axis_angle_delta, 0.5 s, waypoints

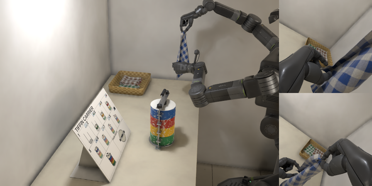R 642 -114 462, 18 10 -98, 88 44 21, 0, tips 16 39 123, 20 53 124, 6 45 63, -11 43 56, -22 42 51. L 651 -77 246, 62 -74 -26, -77 -64 0, 9, tips 15 -30 125, 16 -64 125, 6 -44 75, -10 -40 66, -22 -39 60. Base. Camera -251 1588 954, 53 -72 -44, -81 -59 0

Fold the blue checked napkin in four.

right position: 0.0 0.0 0.0; thumb: 0.1 1.7 -0.7; index: 0.0 -1.6 -0.7; middle: 0.0 0.0 0.0; ring: 0.0 0.0 0.0; little: 0.0 0.0 0.1
left gripper: 0.0; thumb: 0.0 -1.1 0.0; index: 0.1 0.9 0.0; middle: 0.0 0.0 0.0; ring: 0.0 -0.1 0.0; little: 0.0 0.0 0.0
base: 0.0 0.0 0.0
